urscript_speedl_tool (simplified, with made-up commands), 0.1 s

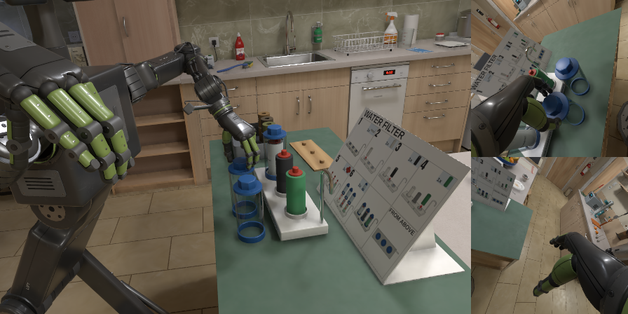R -179 133 309, 0 100 0, 98 0 -19, 96, tips 15 -12 123, 21 106 124, 4 106 125, -13 107 122, -28 104 102. L -24 421 877, 1 100 -1, -77 1 63, 58, tips 15 -10 125, 24 -83 125, 6 -84 125, -10 -41 66, -22 -39 59. Base. Camera 595, -4 42 91, 100 9 0

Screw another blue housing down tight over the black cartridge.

right: speedl(in_tool([0.000, 0.000, 0.000, 0.00, 0.00, 0.00]), a=5)
right: rq_move(0)
right: set_thumb([0.000, 0.000, 0.000])
right: set_index([0.000, 0.000, 0.000])
right: set_middle([0.000, 0.000, 0.000])
right: set_ring([0.000, 0.000, 0.000])
right: set_little([0.000, 0.000, 0.000])
left: speedl(in_tool([0.000, 0.000, 0.000, 0.00, 0.00, 0.00]), a=5)
left: rq_move(126)
left: set_thumb([0.000, 0.000, 0.000])
left: set_index([0.000, 0.000, 0.000])
left: set_middle([0.000, 0.000, 0.000])
left: set_ring([0.000, 0.000, 0.000])
left: set_little([0.000, 0.000, 0.000])
set_base([0.000, 0.000, 0.00])
